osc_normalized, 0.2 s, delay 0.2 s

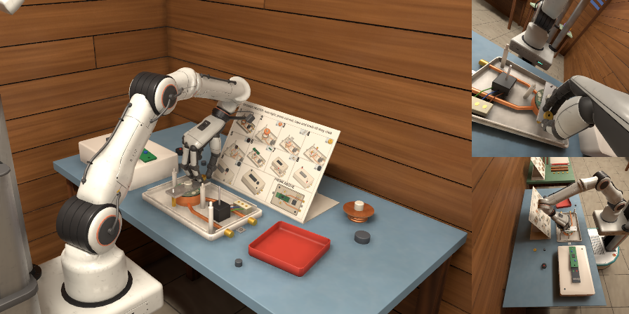R 557 173 76, -1 0 -100, -98 19 1, 18, tips 21 47 177, 34 84 179, 9 88 178, -14 57 94, -31 56 85. Base. Camera -384 -929 787, 64 65 -41, 72 -70 2

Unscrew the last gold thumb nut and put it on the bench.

[-0.001, 0.001, 0.002, 0.009, 0.002, 0.640, 0.99, 0.005, 0.057, -0.019, -0.007, -0.032, -0.011, 0.000, -0.026, -0.012, 0.000, 0.000, -0.009, 0.000, 0.000, -0.009, 0.000, 0.000, 0.000]
